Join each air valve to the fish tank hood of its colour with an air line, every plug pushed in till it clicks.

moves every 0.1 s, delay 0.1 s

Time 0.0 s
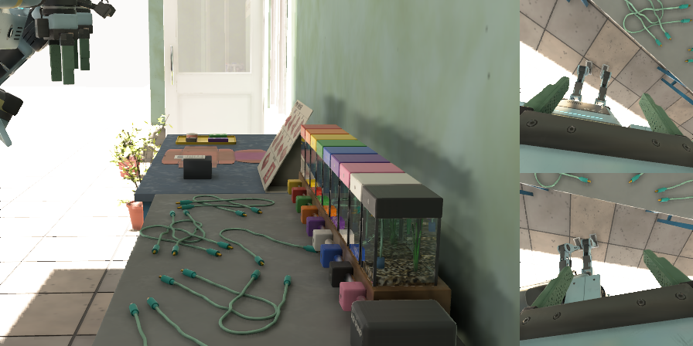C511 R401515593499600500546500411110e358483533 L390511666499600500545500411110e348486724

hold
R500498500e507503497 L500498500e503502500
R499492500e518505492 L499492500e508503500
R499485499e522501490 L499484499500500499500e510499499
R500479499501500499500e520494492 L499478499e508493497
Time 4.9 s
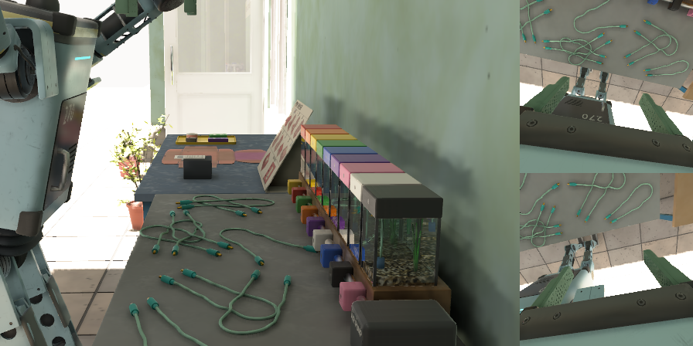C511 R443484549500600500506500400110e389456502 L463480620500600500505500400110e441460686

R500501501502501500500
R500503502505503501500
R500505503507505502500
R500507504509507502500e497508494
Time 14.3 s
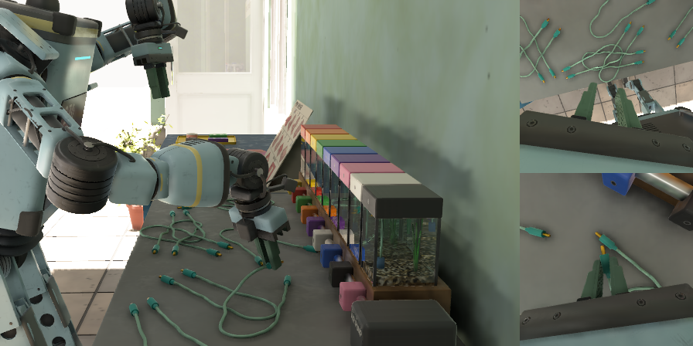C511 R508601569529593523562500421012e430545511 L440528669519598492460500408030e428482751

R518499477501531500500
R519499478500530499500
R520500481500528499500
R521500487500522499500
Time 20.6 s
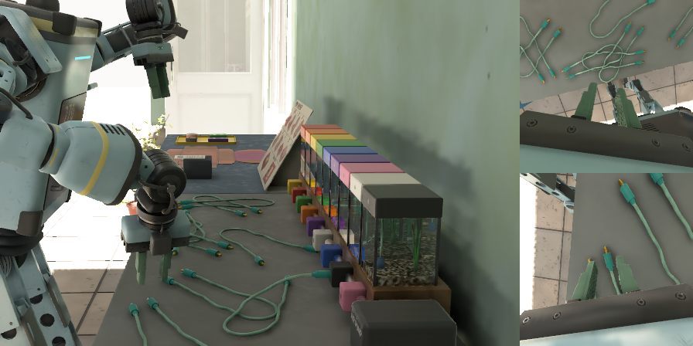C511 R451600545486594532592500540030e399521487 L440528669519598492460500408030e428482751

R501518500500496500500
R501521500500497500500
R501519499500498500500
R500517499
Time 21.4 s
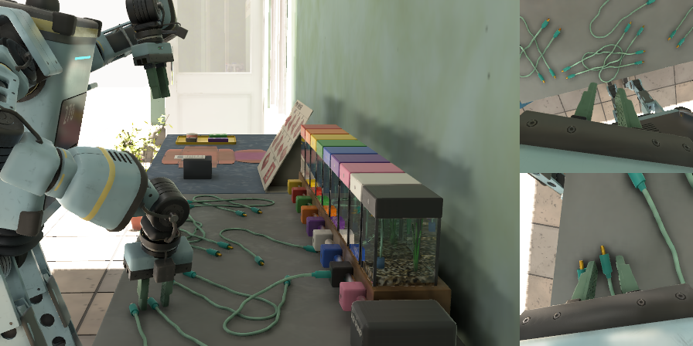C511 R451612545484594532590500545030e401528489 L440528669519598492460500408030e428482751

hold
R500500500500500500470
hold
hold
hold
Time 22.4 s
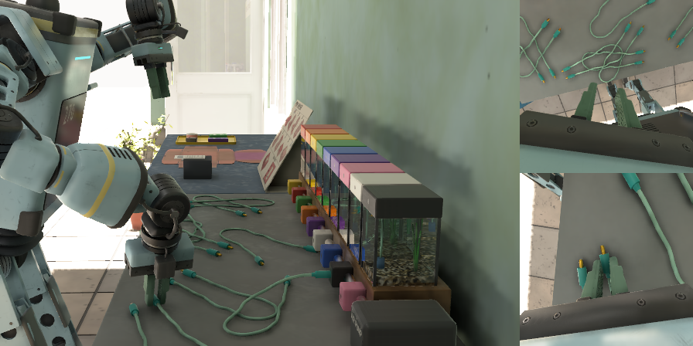C511 R454607545487594532592500538012e401526488 L440528669519598492460500408030e428482751

R534486493500528500500e505495500
R540490491500532500500
R541493491500533500500
R541496491500533500500
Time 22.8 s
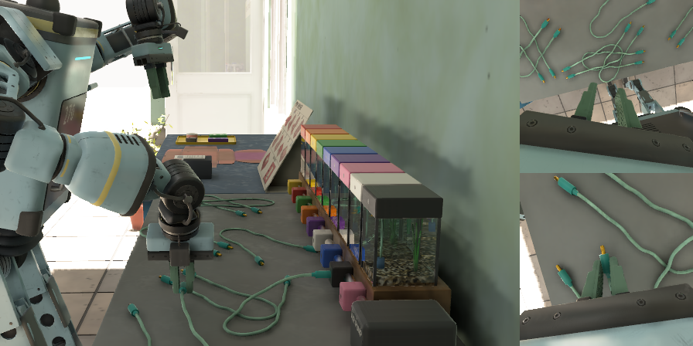C511 R470603541502594535600501493012e404526489 L440528669519598492460500408030e428482751

R541497491500533499500
R540498491500534499500
R540498491500534499500
R541498491500533500500
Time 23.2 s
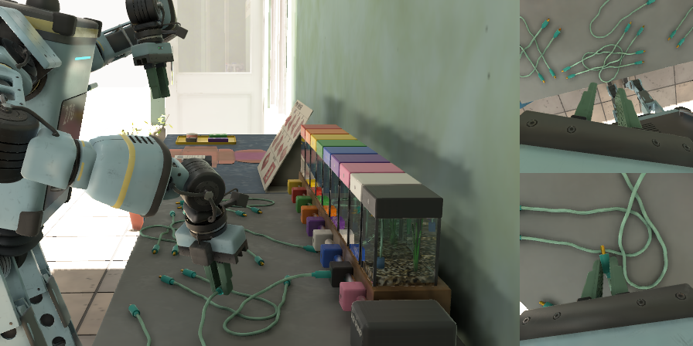C511 R488601537519594529583500445012e409530492 L440528669519598492460500408030e428482751

R541499490500533500500
R542499490500534500500
R542499491500534500500
R542499492499533500500
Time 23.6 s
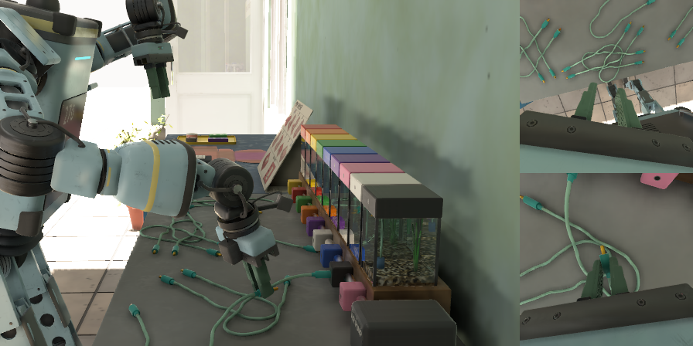C511 R507601533530594517546501411012e418537498 L440528669519598492460500408030e428482751

R542500493499531500500e530509523
R537501495500525500500
R529501497500518500500
R516501499500509499500
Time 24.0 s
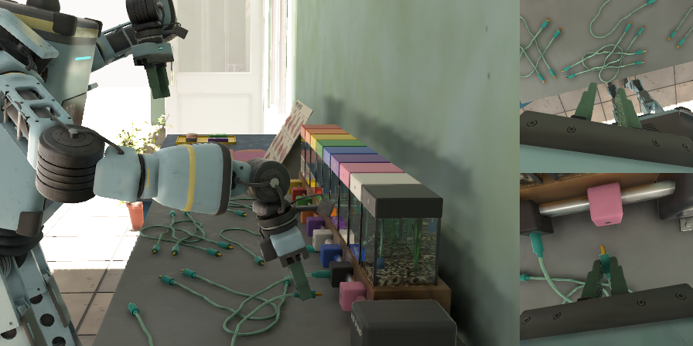C511 R523601530533594504509501400012e430540508 L440528669519598492460500408030e428482751

hold
hold
hold
R503500497
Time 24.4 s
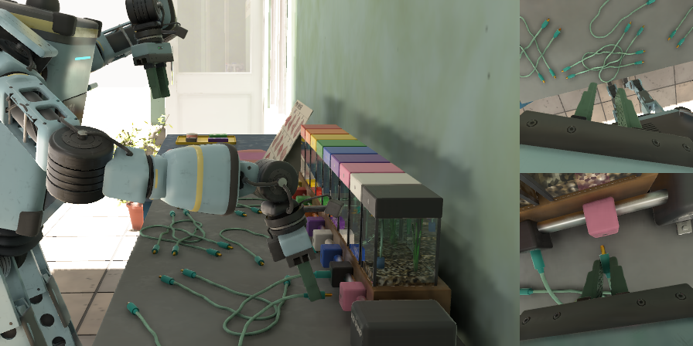C511 R524601530535594503507501400012e431540508 L440528669519598492460500408030e428482751

R507500494
R508499495
R506499498499500500500
R506500500
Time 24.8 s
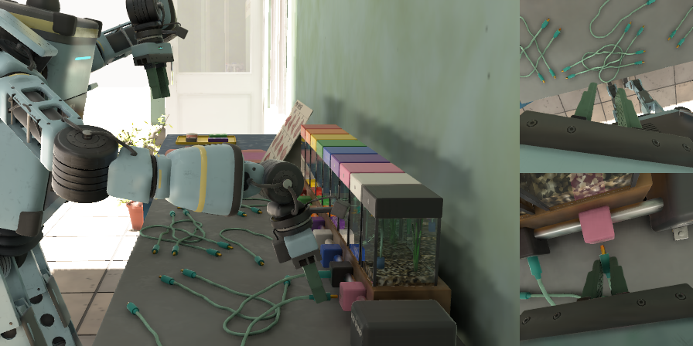C511 R527601528534594503507501400012e433540510 L440528669519598492460500408030e428482751

R506501500
R507500500
R507499500500501499500
R506500501
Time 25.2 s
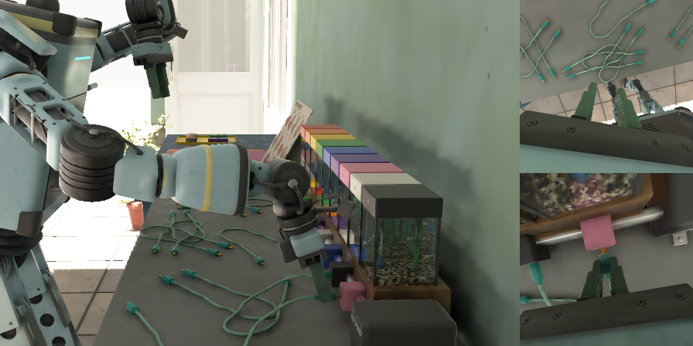C511 R530601529534594502507500400012e435540512 L440528669519598492460500408030e428482751

R503500500500500499500
R502500500
hold
R503500500
R508499501
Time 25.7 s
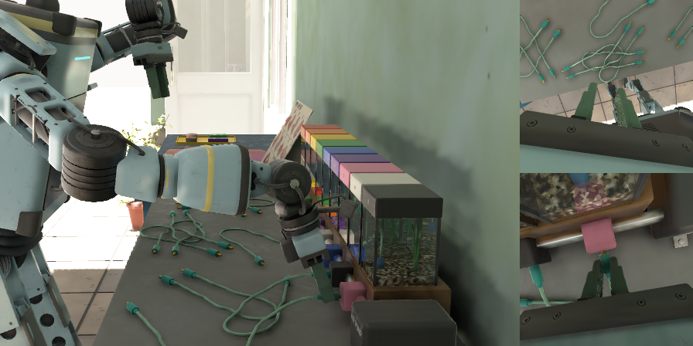C511 R530601529535594502507500400012e436541513 L439528669519598492460500408030e428482751

R514499501500500498500
R515499501500500495500
R516500501501500492500
R517499501
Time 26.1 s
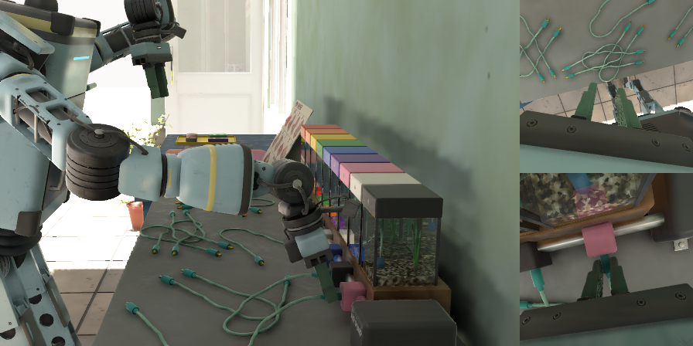C511 R531601529536593503507500400012e437541514 L439528669519598492460500408030e428482751

R516499500500500497500
R512499500500500498500
R508499500500500497500
R507499500500500497500
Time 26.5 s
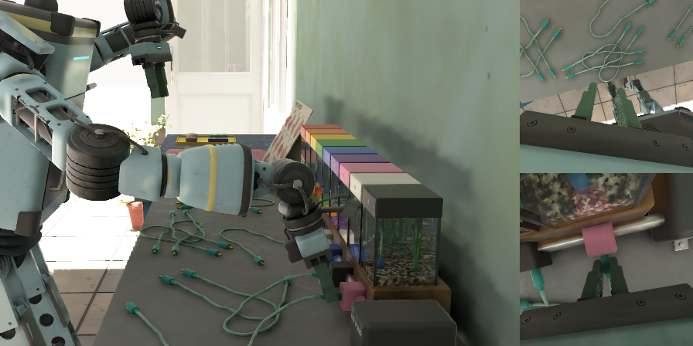C511 R531601529535594503507500400012e437541514 L439528669519598492460500408030e428482751

hold
hold
R505500501500500499500
R501500500500500500518
R501500500500500500500
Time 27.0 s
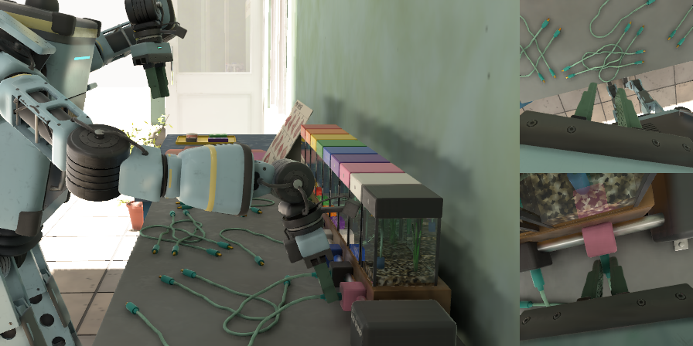C511 R531601529534594502507500400012e437541514 L439528669519598492460500408030e428482751

hold
hold
R498498500
R492487501500498500500
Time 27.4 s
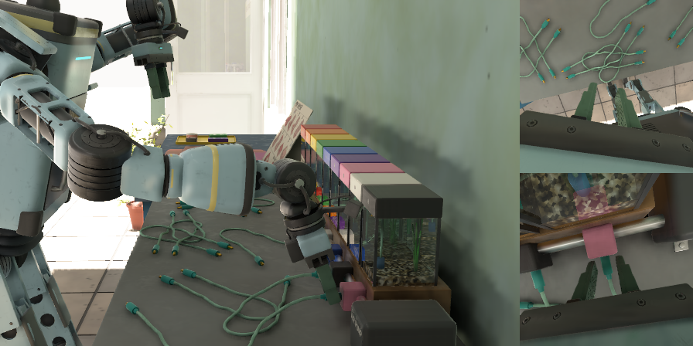C511 R531601529534594502507500400030e437541514 L440528669519598492460500408030e428482751

R486477504500494500500
R484477516500483500500
R484486528500472501500e494492491
R487495536500466500500
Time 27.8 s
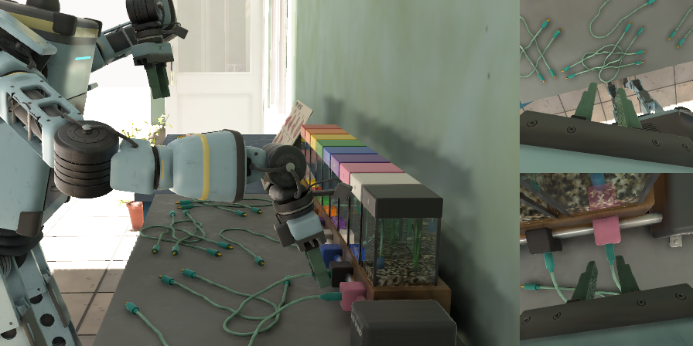C511 R525593534533594509525500403030e432537508 L440528669519598492460500408030e428482751

R489501539500464500500
R489505541500464501500
R489505542500465501500
R488505542500465500500
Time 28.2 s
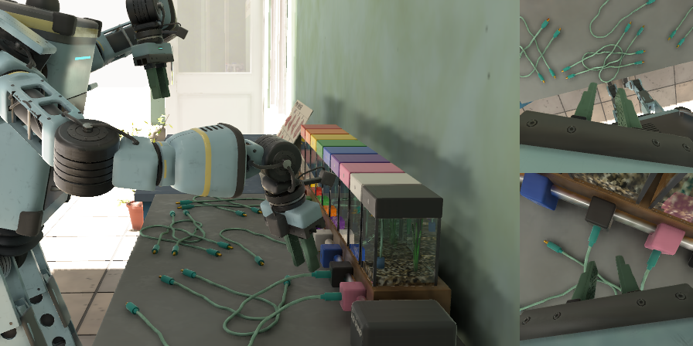C511 R520593551524594524571500430030e435539511 L440528669519598492460500408030e428482751

R488506542501464500500
R489507541501465500500
R489508538500466500500
R491510530500472500500
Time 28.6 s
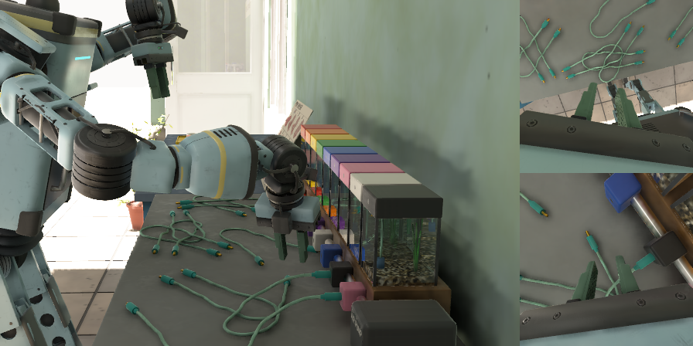C511 R515596569508594534597500477030e441542520 L440528669519598492460500408030e428482751

R494511520500480500500
R497507510500490500500
hold
hold
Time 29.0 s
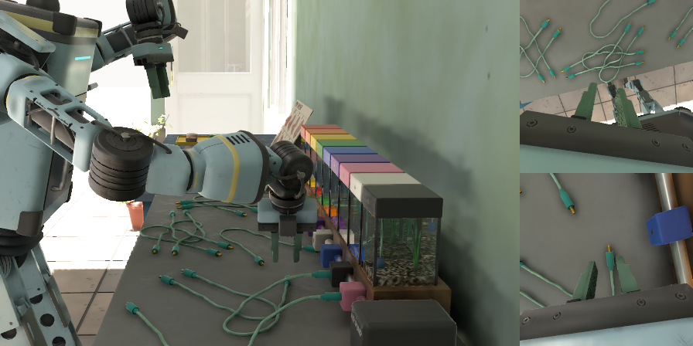C511 R513600577499594535600500502030e444543524 L440528669519598492460500408030e428482751

hold
R502508500500505500500
R503515500500509500500
R502520500500508500500e498505501
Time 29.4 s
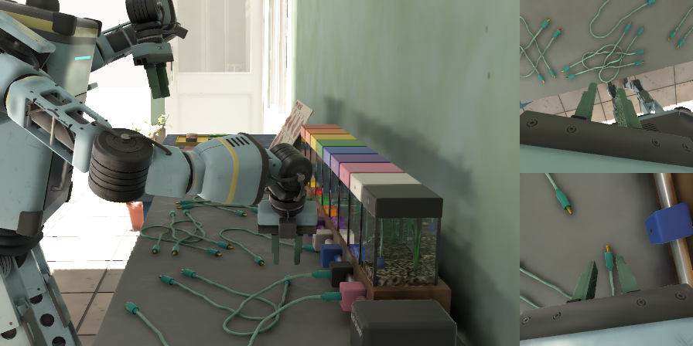C511 R513603577501594535600500495030e443544524 L440528669519598492460500408030e428482751

R502520500499505500500
R501518500
R500515500
R500509500
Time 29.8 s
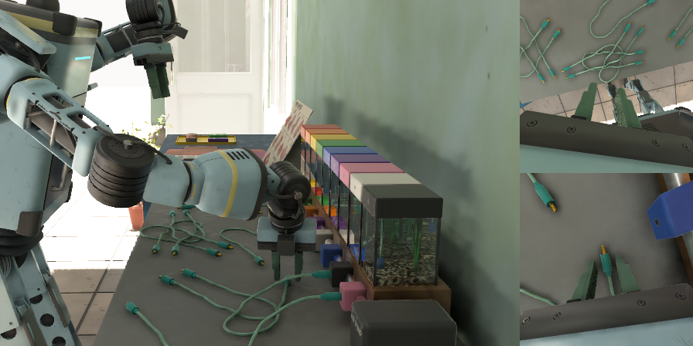C511 R514611577503594534600500491030e443547526 L440528669519598492460500408030e428482751

hold
R500500500
hold
R500500500500500500470
hold
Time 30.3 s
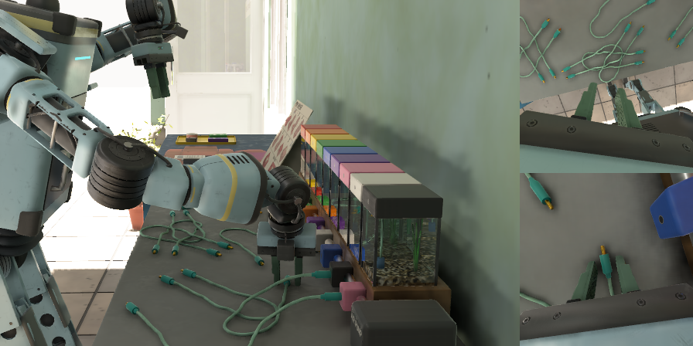C511 R514612577503594534600500490027e443547526 L440528669519598492460500408030e428482751

hold
hold
hold
hold
R501487497500503500500
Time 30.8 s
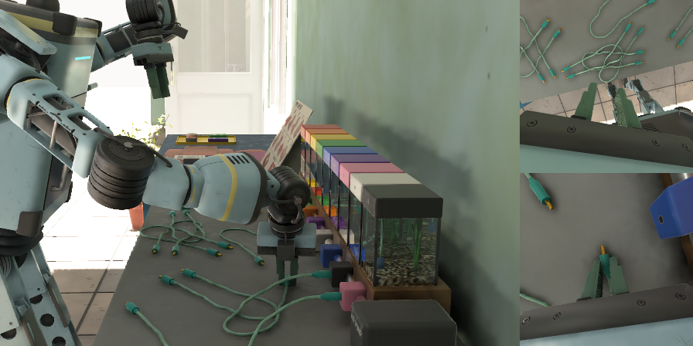C511 R514612577503594534600500490012e443547526 L440528669519598492460500408030e428482751

R502473492500507500500
R506462480500516500500
R509457470501526500500
R512455464501531500500
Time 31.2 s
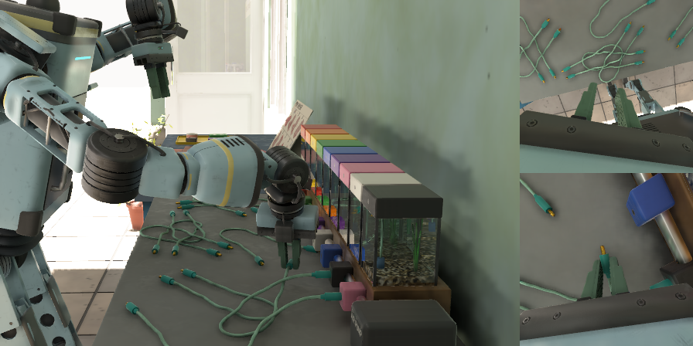C511 R516596569512594533594500466012e440541518 L440528669519598492460500408030e428482751

R513458461500532500500
R513461460499533500500
R513462460500534500500e495480485
R513463461500533501500e497480488
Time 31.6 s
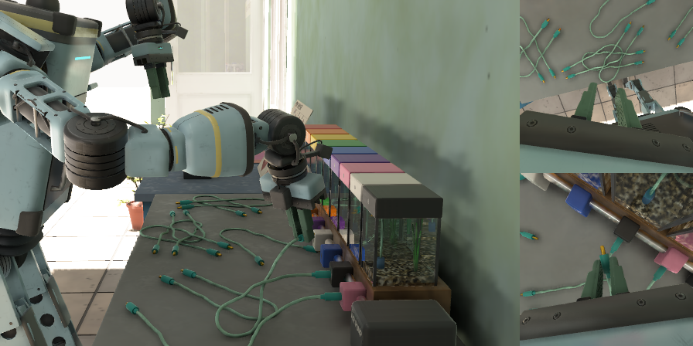C511 R522579551526594523566500425012e436533510 L440528669519598492460500408030e428482751

R514463461500533501500
R516466463500533500500
R518467466500531500500
R519477475500525500500
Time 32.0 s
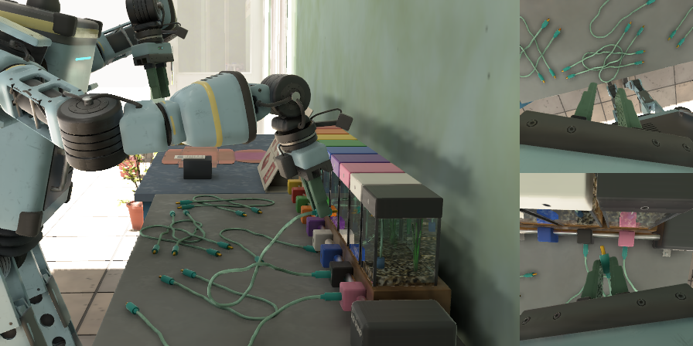C511 R529563535533594508522501403012e438526509 L440528669519598492460500408030e428482751

R520487486499517500500
R513495494499508500500
hold
hold
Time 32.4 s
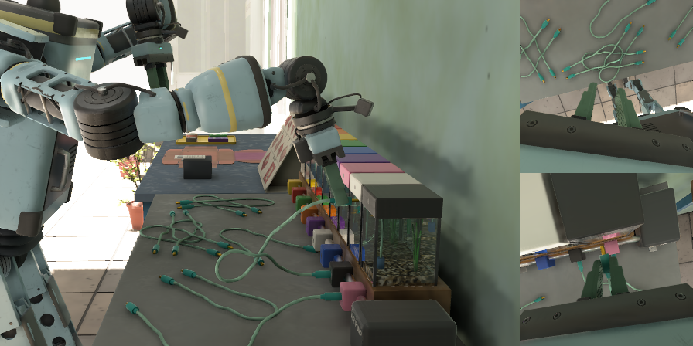C511 R534560531533594503507500400012e442524512 L440528669519598492460500408030e428482751

R499500500500500500500
hold
R502500498
R506500495
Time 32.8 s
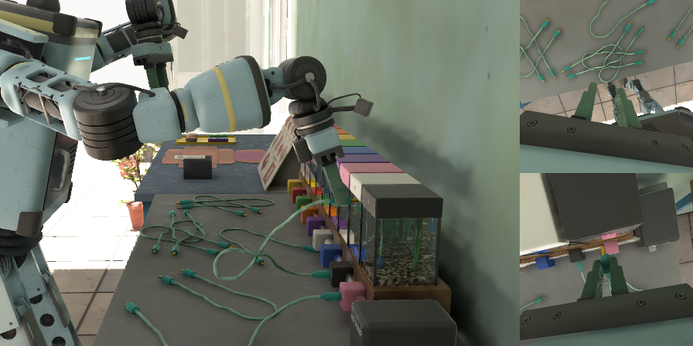C511 R535560530533594502507500400012e442524512 L440528669519598492460500408030e428482751

R508500494500500499500
R507500496
R506499499
R506499501
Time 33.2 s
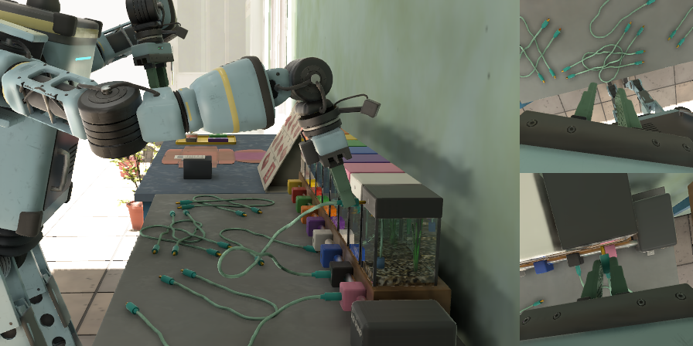C511 R538559529534594503507500400012e444523514 L440528669519598492460500408030e428482751

R507500501
R507500500500500499500
R506500500
R504500500
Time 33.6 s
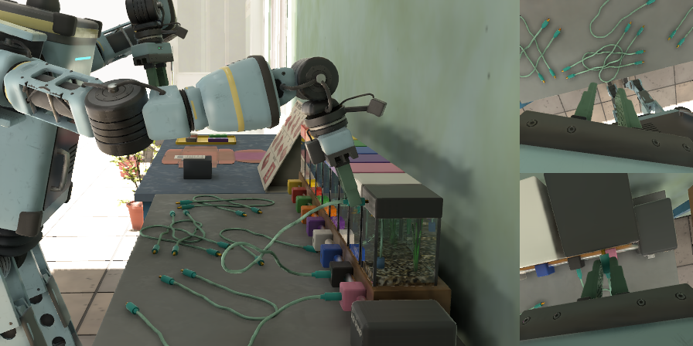C511 R540559529535594503507500400012e446523517 L440528669519598492460500408030e428482751

R503500500
hold
hold
R509499500
R515499501500500498500
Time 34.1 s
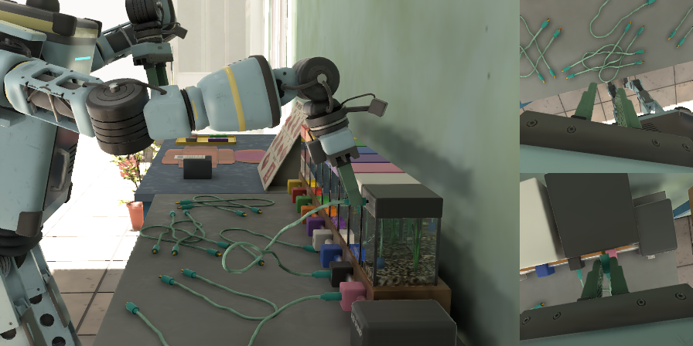C511 R541559529534594503507501400012e447522518 L439528669519598492460500408030e428482751

R516500501500500495500
R516500501500500491500
R517499500500500493500
R516499500500500496500
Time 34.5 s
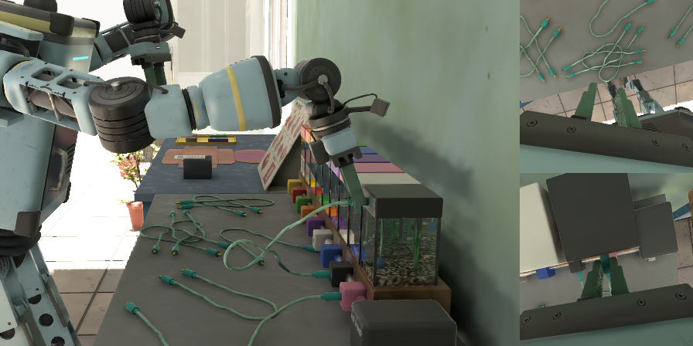C511 R542559529535594503507501400012e448523519 L438528669520598492460500408030e428482751

R512499500500500497500
R508499500499500496500
hold
R508499500500500497500
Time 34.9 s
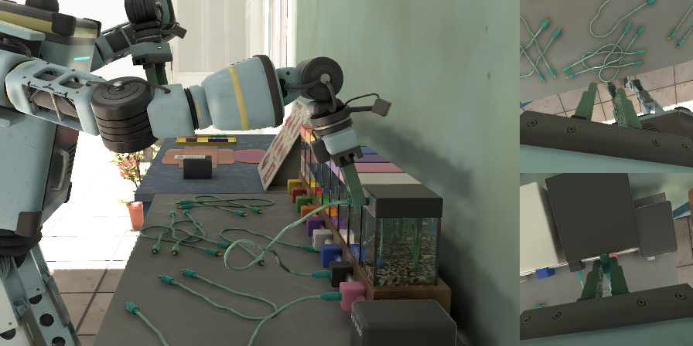C511 R542559529534594502507500400012e448522519 L439528669519598492460500408030e428482751

hold
hold
R505500500500500498500
R501500500500500499518
R501500500500500500500
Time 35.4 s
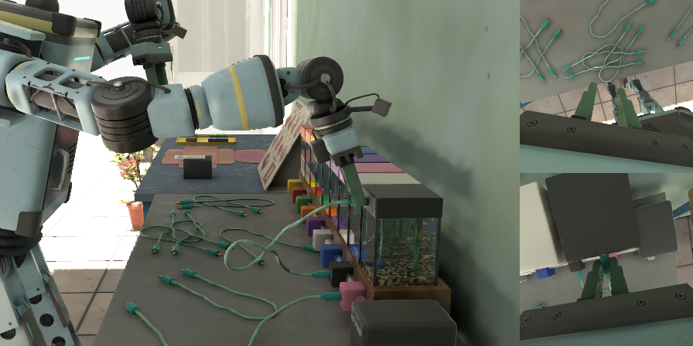C511 R542559529534594502507500400012e448522519 L439528669519598492460500408030e428482751

hold
hold
R498498500
R492488500500499500500
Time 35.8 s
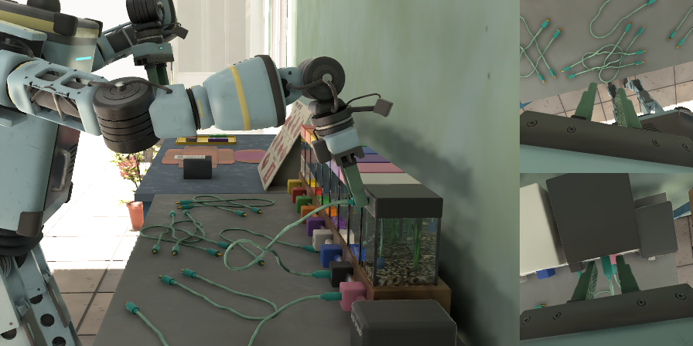C511 R542559529534594502507500400030e448522519 L440528669519598492460500408030e428482751

R484478502500496500500
R473478512500486499500e482495477
R462485523500474500500
R458496529500468500500
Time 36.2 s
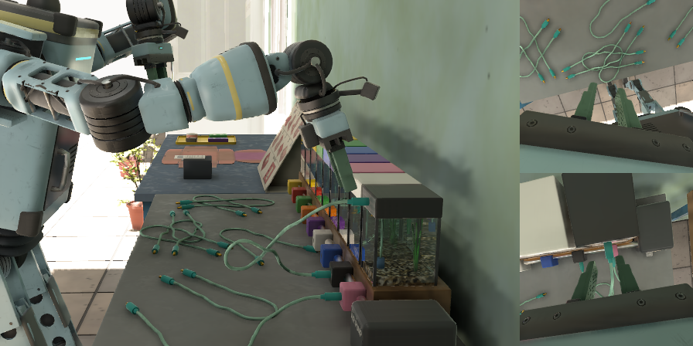C511 R532551533534594507522500402030e440521510 L440528669519598492460500408030e428482751

R459507532501466501500
R460516533501465501500
R460522532500464500500
R459528532500464500500
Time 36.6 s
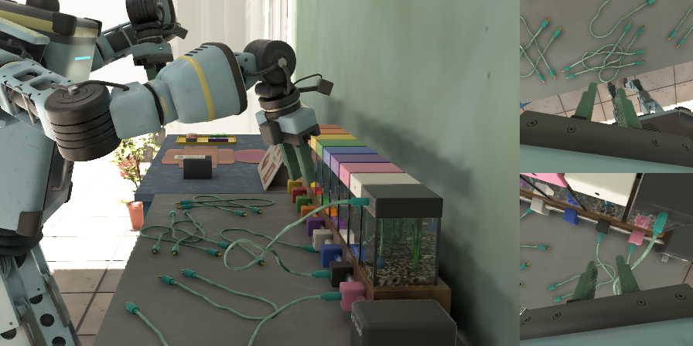C511 R514555547526594523567500426030e431525503 L440528669519598492460500408030e428482751

R460530532500465501500
R461532531500465501500
R461533531501465500500e493509498
R460534531501465500500
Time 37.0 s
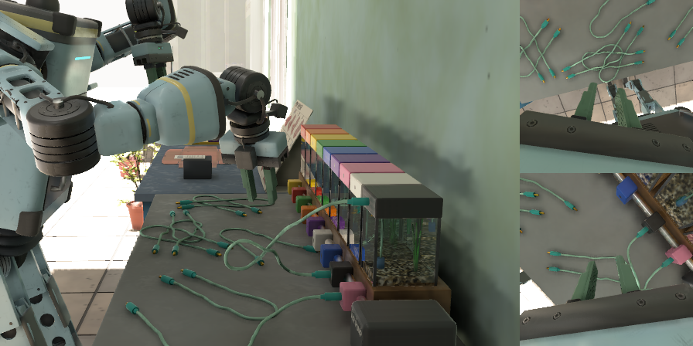C511 R496569560510594533596499471030e426530501 L440528669519598492460500408030e428482751

R460533531500465501500
R461534531500465501500
R462535530500466500500
R462535529500466500500
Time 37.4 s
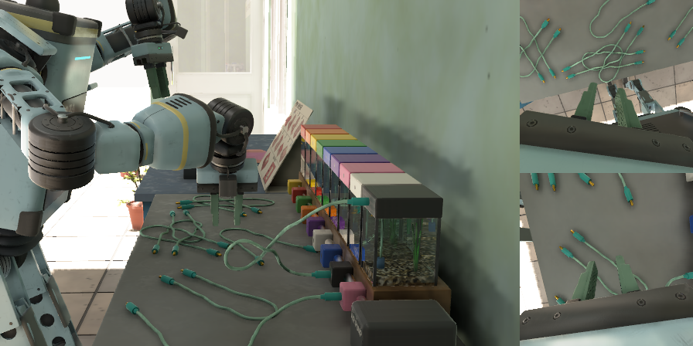C511 R479584574492594534597500524030e427537504 L440528669519598492460500408030e428482751

R464534528500467500500
R471530522500474500500
R480524515500481500500
R491513507500490500500
